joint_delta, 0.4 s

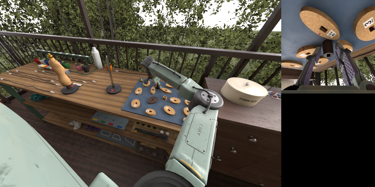R joints 10 95 -85 82 64 -95 99, 843 261 43, 48 -17 -86, 47 88 9, 39. Torso joints 568. Base. Camera 228 44 506, 64 40 -66, 53 -85 0

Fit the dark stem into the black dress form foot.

R500500500500500500500485
